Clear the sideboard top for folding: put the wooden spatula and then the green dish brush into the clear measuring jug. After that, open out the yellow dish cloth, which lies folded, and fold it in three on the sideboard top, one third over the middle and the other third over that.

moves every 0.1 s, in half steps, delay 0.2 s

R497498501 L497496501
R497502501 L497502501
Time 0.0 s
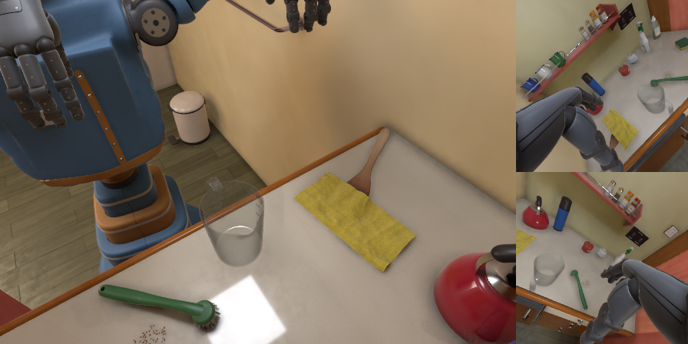C547 R427560349500600500539500408096t517487622i529606624m506607625r482607621e344526346 L506551390500600500461500592096t517513622i529394623m506393625r482393621e496542480

R498514499e505522491 L498514499e501516496
R496530499e508542486 L498530499e503534493
R497546497e508552484 L497544497e505548491
R496552499e509554482 L496552499e509556493
R497548501e508550484 L497548501e508554495
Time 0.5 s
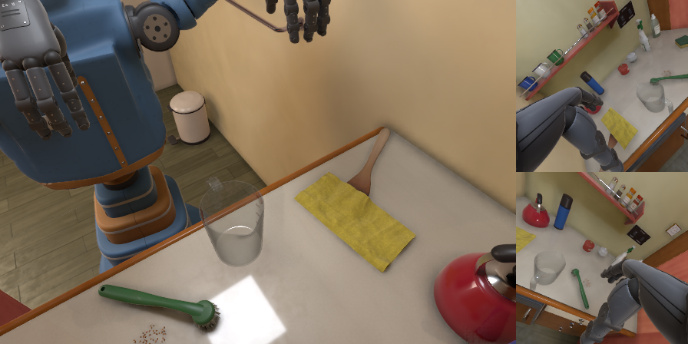C547 R427567349500600500539500408096t517487622i529606624m506607625r482607621e345533344 L506558389500600500461500592096t517513622i529394623m506393625r482393621e497548479

R497540503e509546486 L497538503500500500500e507548492
R497534503e509542488 L495534502e505544491
R497536501502500501500e509542488 L495536502e505546491
R497538501e509544488 L497536503e507548492
R497536503500500500500e509544486 L497536503e508548490
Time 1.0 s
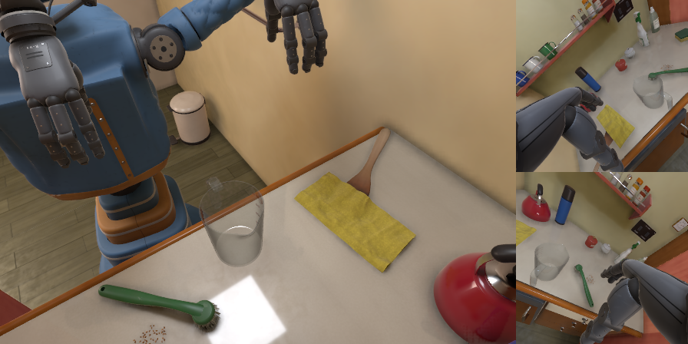C547 R427579349499600501539501408096t517487622i529606624m506607625r482607621e347545340 L506571389500600500461500592096t517513622i529394623m506393625r482393621e499563478

R494532504e509540488 L497532503e505546491
R494526504e508538490 L496526505e504542491
R494514504e508530495 L493514506e500528494
R496502505498500499500
hold
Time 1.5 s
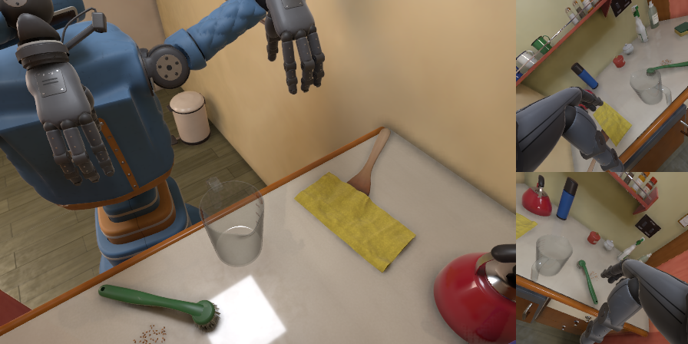C547 R427588349499600501539501408096t517487622i529606624m506607625r482607621e349556337 L506579390500600500461499592096t517513622i529394623m506393625r482393621e500575476

R497496503 L497496503
hold
hold
hold
Lm500512501r501507501
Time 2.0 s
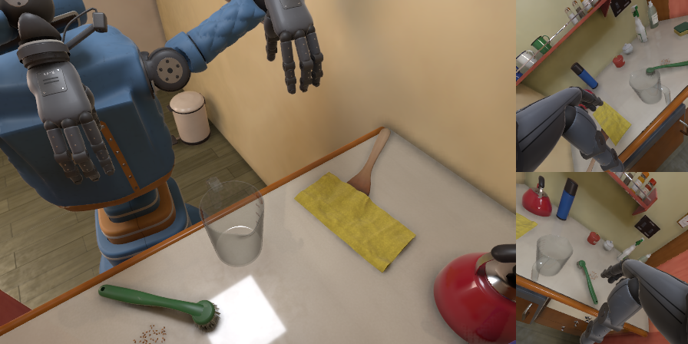C547 R427587349500600500539500408096t517487622i529606623m506607625r482607621e349555337 L506579390500600500461499592096t517513622i529394623m506393625r482393621e500575476

Lm500543489r503532498
Li500501500m500558465r505560475
Lm500543456r504555450
Lm500519467r502530454
Lr500507475
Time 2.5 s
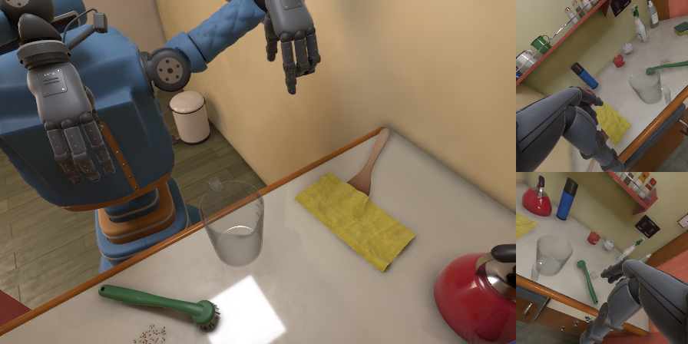C547 R427587349500600500539500408096t517487622i529606624m506607625r482607621e349555337 L506579390500600500461499592073t517513622i529395624m506451593r487454596e500575476

Lm500502493
Lm500501495r500500495
Rm500499500 Lm500500497r500499496
Rm500488501r501494501
Rm500457489r503467498
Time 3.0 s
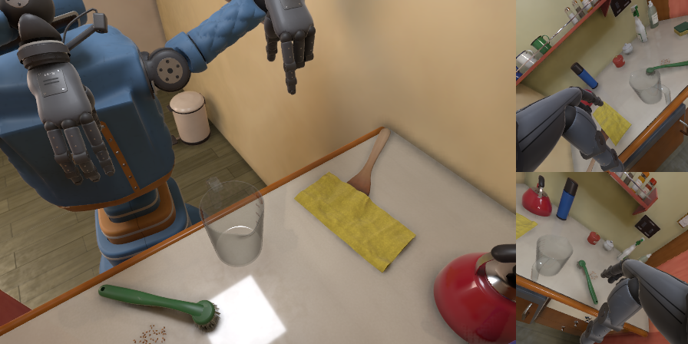C547 R427587349500600500539500408096t517487622i529606623m506607625r482607621e349555337 L506579390500600500461499592071t517513622i529395624m506456575r487460568e500575476

Ri500499500m500442465r505439475
Rm500457456r504446454
Rm500481467r502471452
Rr500493471
Rm500498493
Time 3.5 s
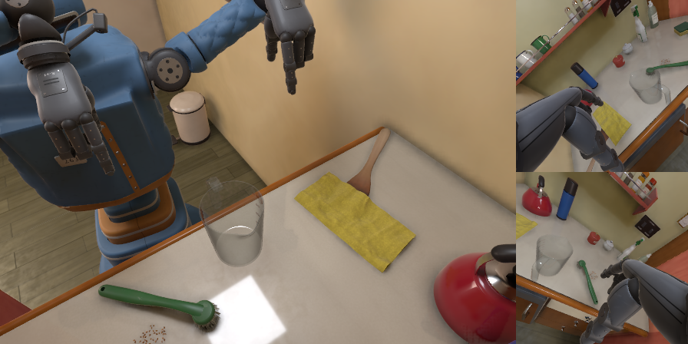C547 R427587349500600500539500408071t517487622i529605624m506545583r487541579e349555337 L506579390500600500461499592071t517513622i529395624m506456575r487460567e500575476

Rm500500495r500500496
R497502497500502500500t500505501i499490501m500500497 L504498501498498499500t500495501i499510501
R496510488500508500500t500510502i499485501e493494502 L516498502497496497500t500490502i499515501
R495522473501516498500t500511502i499485497e489486507 L535500503495492496500t500489502i499515497
R495534456501526498500t500511499i499487489e488484508 L558504505493486495500t500489499i499513489
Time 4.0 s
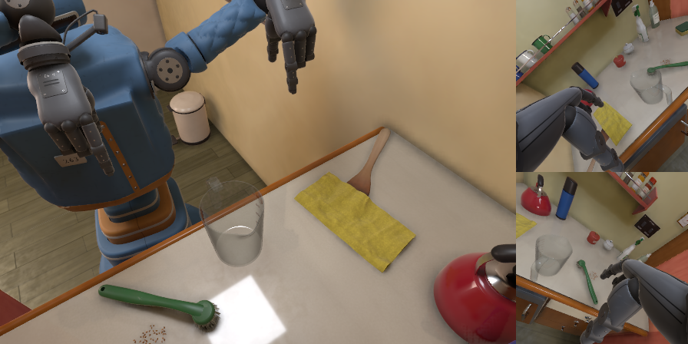C547 R427589348499600500536500407061t517492623i528595625m506544575r487540567e348555337 L508579390501600499460501592061t517508623i528405625m506456575r487460567e500576476

R494546442500534500500t500511494i499487485e498500499 L576510507491480495500t500489494i499513485
R495550434500538500500t500511490i499489489 L590514510489476494500t500489490i499511489
R494556431500538500500t500512486i500497495 L594520512491474495500t500488486i500503495
R494556431500538500500t500511489i500497499 L593528514493472495500t500489489i500503499
R493554433500540500500t500505499i500495498m500500499r500500499 L591534519494472498500t500495499i500505498m500500499r500500499
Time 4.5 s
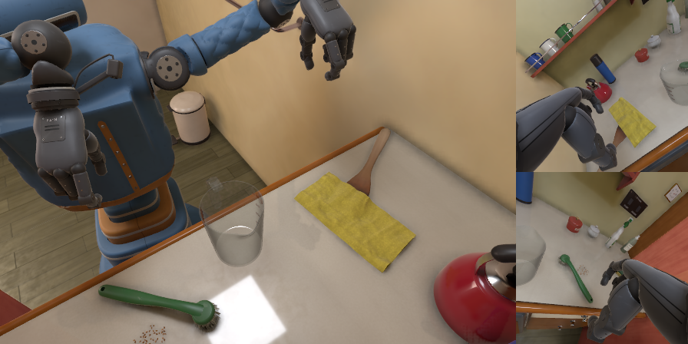C547 R426602332500600501506501400032t517511614i527576609m506544575r487540567e348556336 L530583391505600492444510582032t517489614i527424609m506456575r487460567e505586475

R493554433498540499500t500498500i500498500m500500499r500500499 L588540522496472499500t500502500i500502500m500500499
R494552436498538499500t500501498m500499500r500501500 L583548523500470500500t500499498m500501500e528594436
R494550438500536500500t500501497m500500501r500500501e523548483 L576558524502470501500t501493497i500506498m500500499r500500499e519582445
R493542446501530498500t500502498e521554478 L570566531503470503500t500501499i500499500m500500501r500500501
R494530464498522499500t500502499e517548483 L564568535505470504500t500499499i500499500r500500501
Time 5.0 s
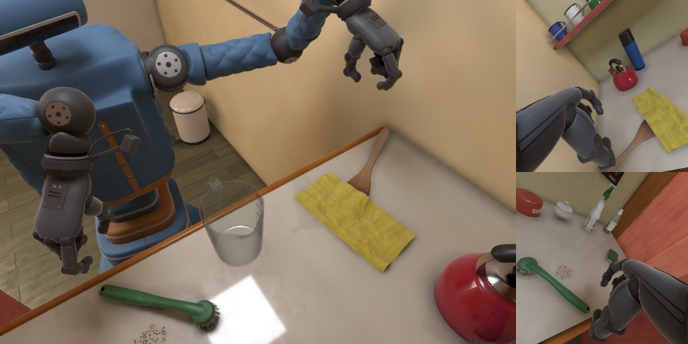C547 R425617314500600501470501405025t517517608i526574609m506543575r487541567e354566332 L554595396507599491424511564023t517482608i526428608m506457574r487460566e511608463

R495516479498512499500 L559570535507472505500i500496501m500500501
L553578535508472507500t500499499
R496498499500502500500 L544582531508476507500
L533584525507480505500
L523584517505486504500
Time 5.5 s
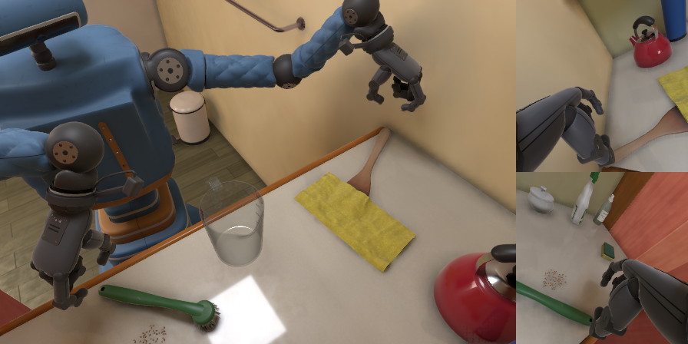C547 R425622308501600500460501408024t517519608i526574609m506544575r487540567e356572330 L570616405502600497410503543023t518481608i526426609m506456575r487460567e510623459

L511582511504492501500
L502570505
L497552503
L497530501
L497512501
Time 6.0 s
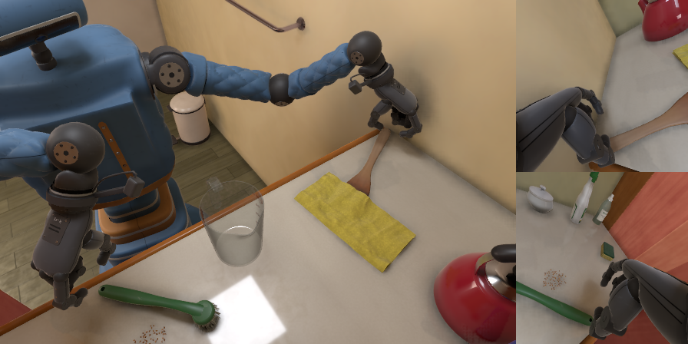C547 R425622308500600501460501409024t517519608i526574609m506544575r487540567e356572330 L574637407500600500407501537023t518481607i526426609m506456575r487460567e506636458

hold
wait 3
R497496503 L496494500
L493492502
R495496502
R495496502
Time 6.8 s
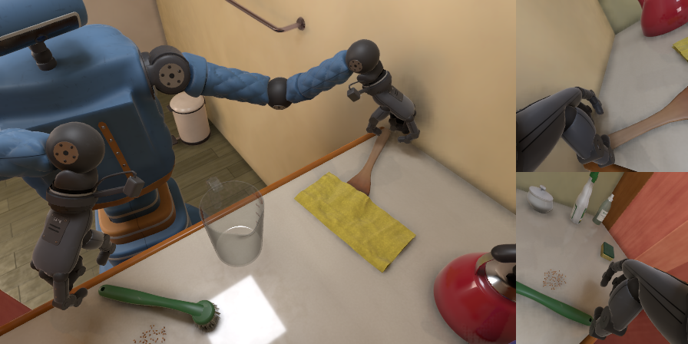C547 R425621308500600501460501409024t517519608i526574609m506544575r487540567e356572330 L574639407501600500407501537023t518481607i526426609m506456575r487460567e506638458

L497496501
hold
L497498501500498500500
L494510504
L491526507500498500500
L488542508499496502500
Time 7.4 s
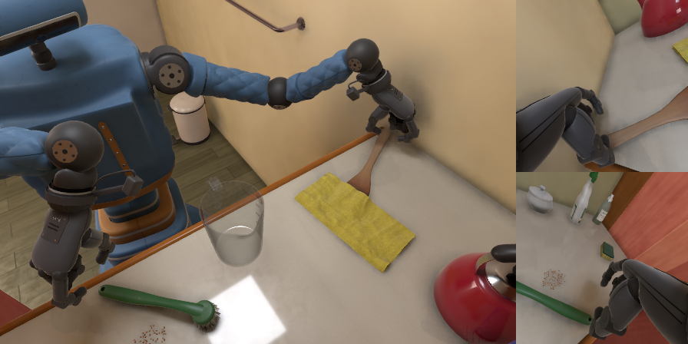C547 R424621308500600501460501409024t517519608i526574609m506544575r487540567e355572330 L573639407501600500407500536023t518481607i526426609m506456575r487460567e505638459

L487548506499496502500
L492542505
L495530502501498498500
L497528503
L497536501i500500501
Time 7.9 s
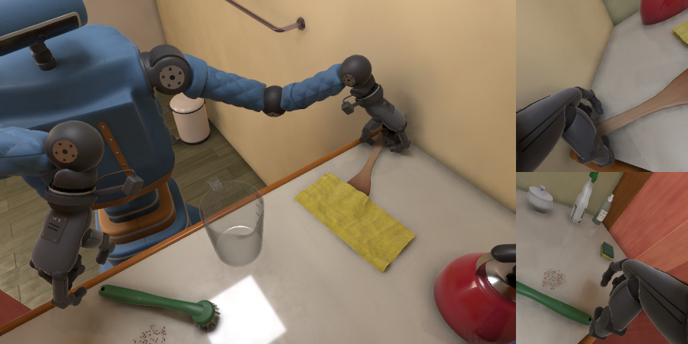C547 R424621308500600501460501409024t517519608i526574609m506544575r487540567e355572330 L572649409500600499406501534023t518481607i526426608m506456575r487460567e501646459

L497538501t500501502i500500502
hold
Lt500502503
hold
Lt500499503i500502502
L499536502504502506500t500497502i500504501
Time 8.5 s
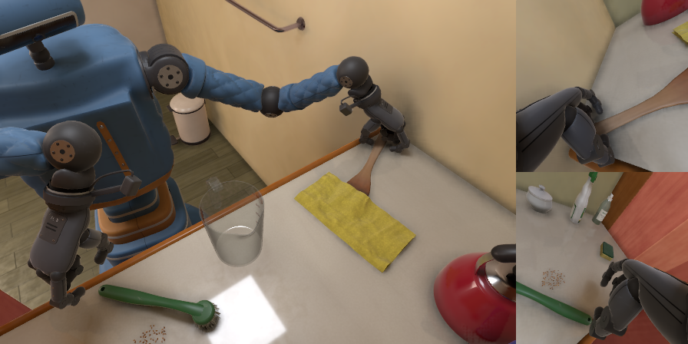C547 R424621308501600501460501408024t517519608i526574609m506544575r487540567e356572330 L571649409501600499406502533023t517480606i527426608m506456575r487460567e501646459

L499534502506504507500
Li500504501
Li500503502
Li500503502
Lt500501502i500503502
Li500503502
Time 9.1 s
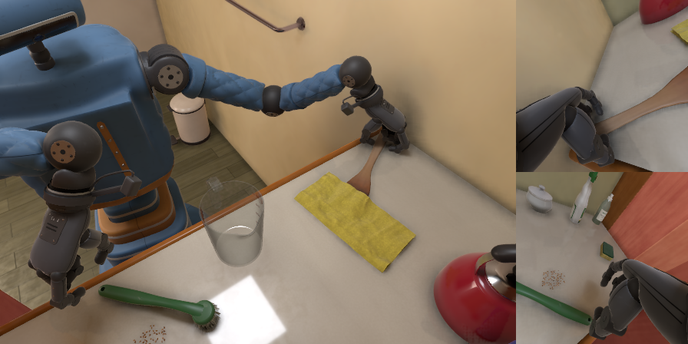C547 R424621308501600501460501409024t517519608i526574609m506544575r487540567e356572330 L572649409500600500406500534020t518480606i526431607m506456575r487460567e501645459

Li500503502
Li500503502
Li500503502
Li500503502
Li500503502
Li500503502
Li500503502
Li500503502
L496530500i500503502
L496528500i500503502
L495524502i500503501
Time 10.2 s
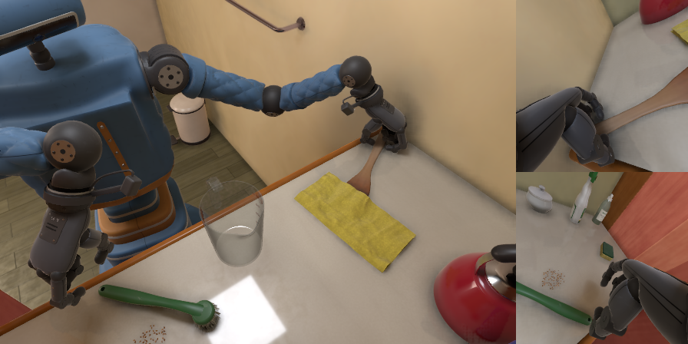C547 R424621308501600501460501409024t517519608i526574609m506544575r487540567e356572330 L572649409500600500406500534017t518480606i525438607m506456575r487460567e501645459

L495522502i500503501
L495518502i500503502
L495516502
Li500503502
L495516502i500503501
Lt500498500i500501500
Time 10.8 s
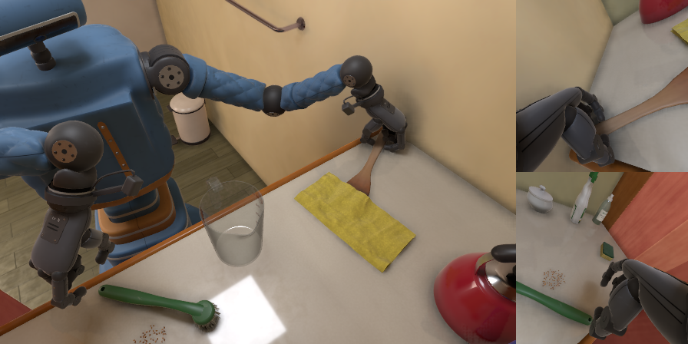C547 R424621308500600501460501409024t517519608i526574609m506544575r487540567e356572330 L572649409499600500406499534014t518480607i525443608m506456575r487460567e502645459

Lt500496500m500500498r500500498
Li500502500m500500497
L497510501500498500500r500500497
L500504500m500500498
L500502500
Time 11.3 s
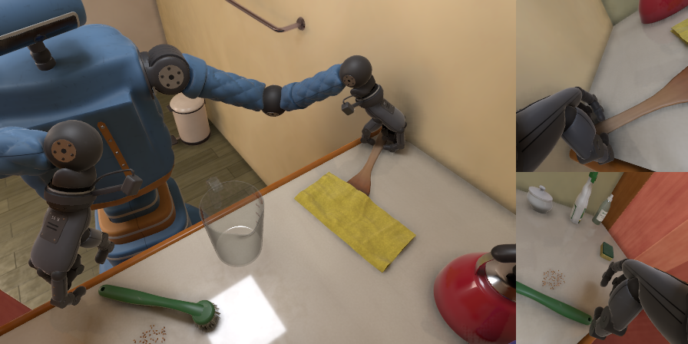C547 R424621308500600500460501409024t517519608i526574609m506544575r487540567e356572330 L572649409499600500406499534012t518478607i525442608m506456573r487459565e502645459

L499500502501500498500
L497498501
L497498501500500500500i500503498
hold
hold
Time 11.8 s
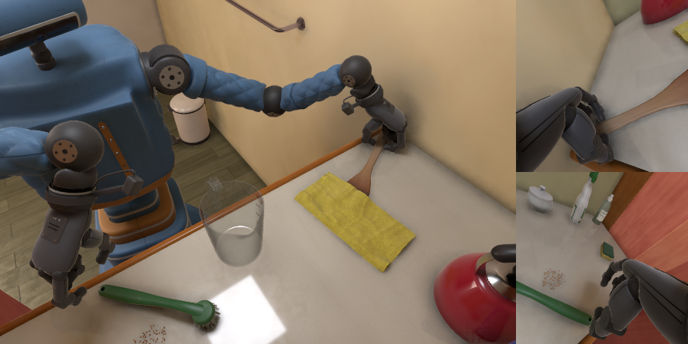C547 R424621308500600501460501409024t517519608i526574609m506544575r487540567e356572330 L572649409500600500406500534012t517478607i525442609m506456572r487460564e502645459

L497490501
L497480501503500499500
L497470501506500496500t500497499i499505498
L496462500514500492500
L496454500522500487500t500496499i499507498m500500499r500500499
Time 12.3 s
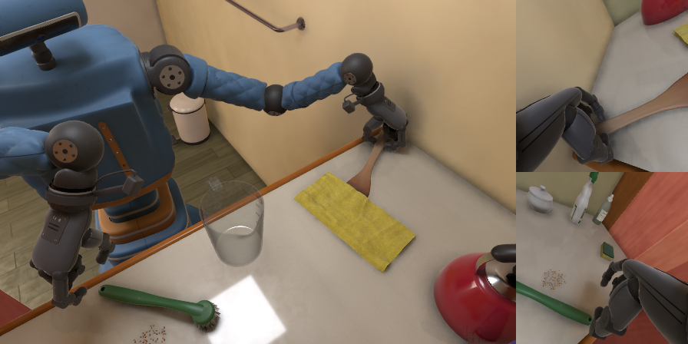C547 R425621308500600501460501409024t517519608i526574609m506544575r487540567e355572330 L572646409501600502406500534011t517477608i525442608m506456572r487460564e503643459

L496448499527500485500
L494448498528500483500t501495498i499508496m500500498r500500499
L496446499528500483500t501495497i499509494r500499499
L496446499530500483500
R497498501 L496446499528500483500t501494497i499511493m500500499r500500499e517422511
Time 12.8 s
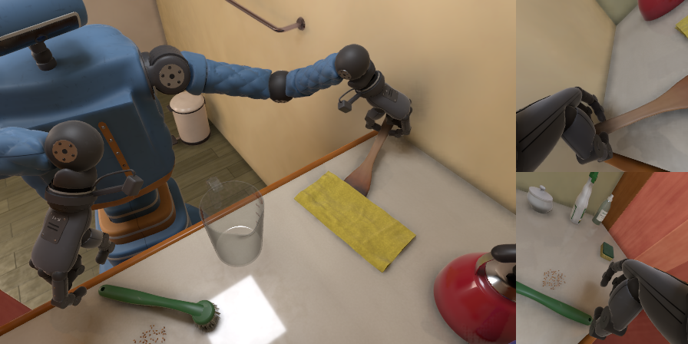C547 R424621308500600500460501409024t517519608i526574609m506544575r487540567e355572330 L572633409515596526406505534010t517475609i525442610m506456570r487459562e508630461

L494444498525502486500e514422508
L496442500519500488500t502493496i499512492m500500499r500500499e511432498
L497440503514500492500e509466482
L497438503510500495500t502493495i499514491m500500499r500499499
L494444498508500496500
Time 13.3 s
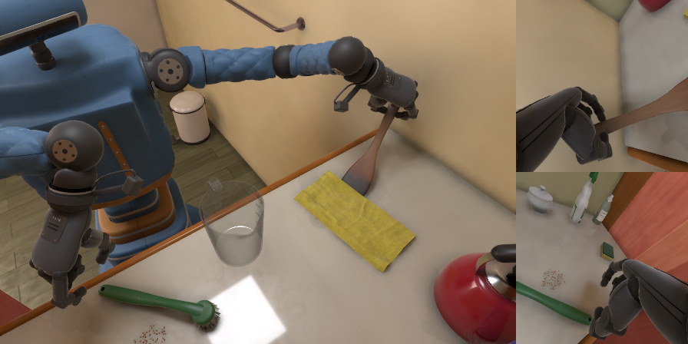C547 R424621308500600500460501409024t517519608i526574609m506544575r487540567e355572330 L572617409526585545407509535009t517474609i525441610m506456569r487459561e511613461

L494452498t502492495i499515491m500500499r500500499
L496468500
L496484500501502498500t502490494i499516490m500499499r500500499
hold
Lt502489494i499517489m500500499r500500499
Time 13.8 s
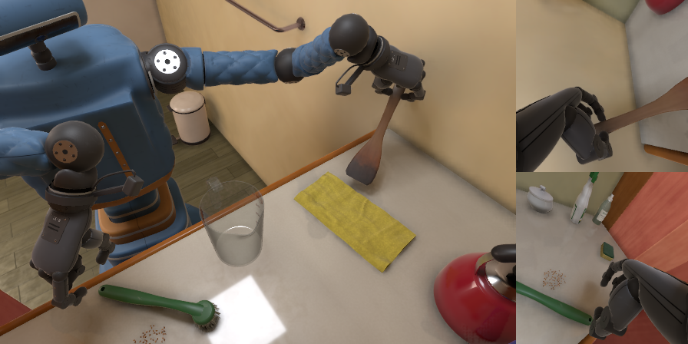C547 R425621308500600501460501409024t517519608i526574609m506544575r487540567e355572330 L572608409527583548407510536009t517474609i525441610m506456567r487458560e513613454

hold
Lt502488493i499518488m500500499r500500499
L497498503
Lt502487492i498519487m500500498r500499499
L497498503
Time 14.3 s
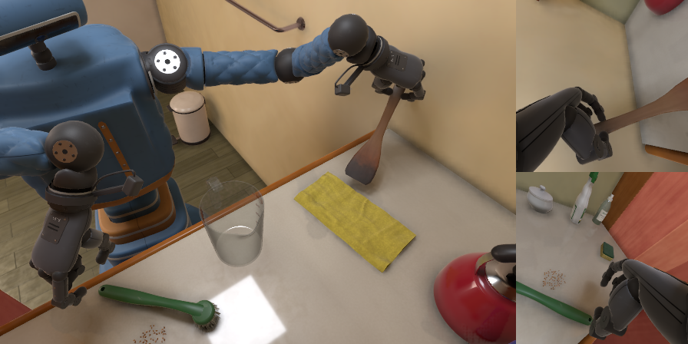C547 R425621308500600501460501409024t517519608i526574609m506544575r487540567e355572330 L572608409528583548407510536009t517474609i525441610m506456566r487458559e513613454

L497498503t503485492i499520486m500500499r500499499
hold
hold
L490490492501504498500
L484480481500510496500
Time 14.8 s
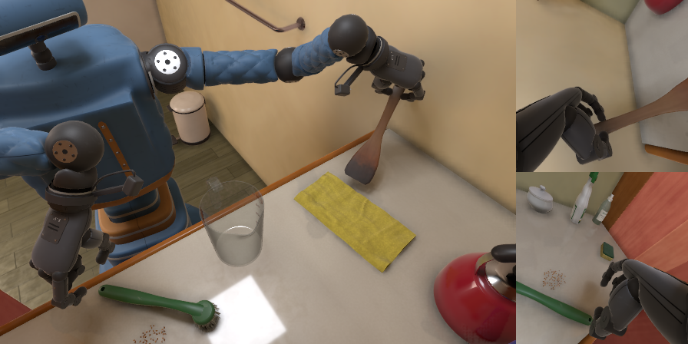C547 R425621308500600501460501409024t517519608i526574609m506544575r487540567e355572330 L572608409528583548407510536009t517474609i525441610m506456564r486457557e513613454

L474468467501518492500
L464458454502526490500
L456448441500534487500
L452442435501540485500
L451440432502542484500
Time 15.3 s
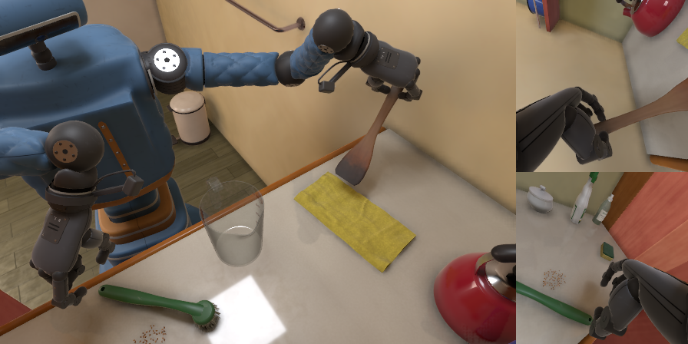C547 R425621308500600501460501409024t517519608i526574609m506544575r487540567e355572330 L565599398543580542417516554009t517474609i525441610m506456564r486457557e513613449

L451438430502542484500
L451438430502542484500
L451440432502542484500t503484491i498520485m500499499r500500499
L450442434501542485500
L448442433501542485500
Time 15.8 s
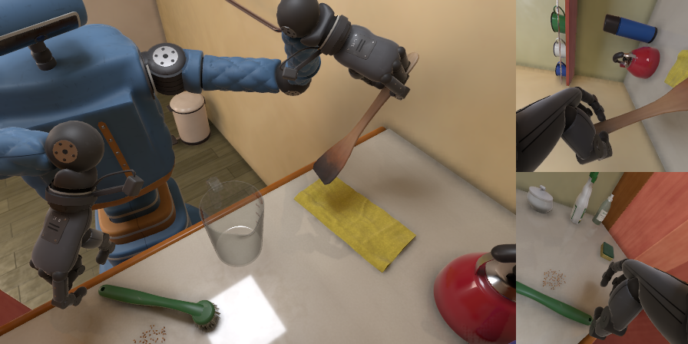C547 R425621308500600501460501409024t517519608i526574609m506544575r487540567e355572330 L553583378568570522448525582009t517474609i525441610m506455564r486457557e514612437

L444446432500542483500
L442448433500542483500
L439454434502542484500
L435458435501540485500
L430464435501540485500
